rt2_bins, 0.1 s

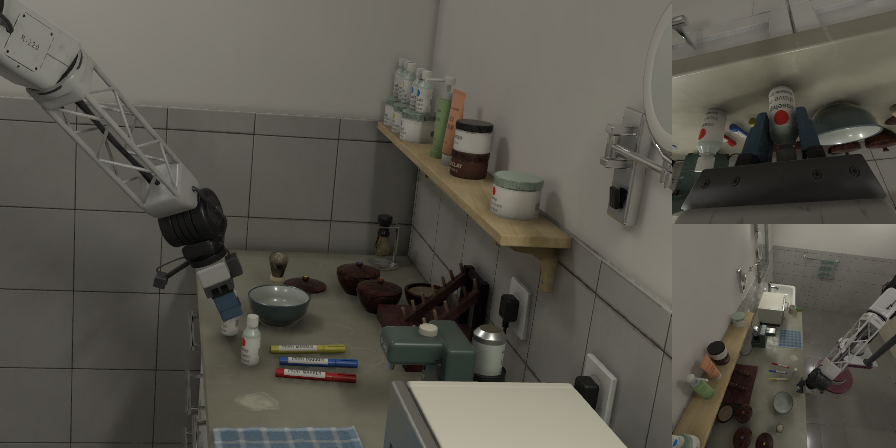R 679 581 59, 42 0 -91, 0 100 0, 30. Camera 546 -1101 713, 18 95 -27, 98 -16 9

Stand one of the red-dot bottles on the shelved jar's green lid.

0 128 128 140 128 128 128 187
